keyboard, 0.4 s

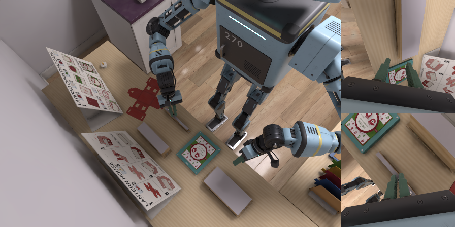R -93 1109 507, 10 91 -41, -97 0 -24, 7. L 197 1051 243, -47 85 -23, -77 -53 -36, 40. Camera 1974, -9 91 42, 100 10 0

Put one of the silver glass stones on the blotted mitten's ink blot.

R> d36 r23 s69
